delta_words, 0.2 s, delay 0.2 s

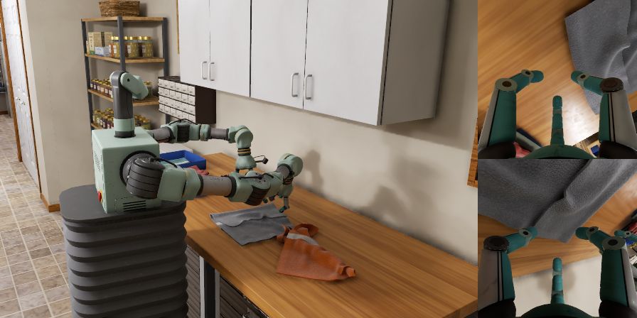R 159 688 1749, -16 84 52, -45 -53 72, 68, tips 0 -43 147, 36 21 147, -36 21 147. L 46 683 1901, 11 98 -18, 51 -21 -83, 51, tips 0 33 146, 29 -17 147, -29 -17 146. Base. Camera 765, 0 28 96, 100 -1 0

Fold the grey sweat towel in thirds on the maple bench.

R left 66 up 34 near 14 tipnear 9 ccw 2 tipright 2 close 1t500502500i500500500m500500500 L right 0 close 1i500500500m500500500 B500500500
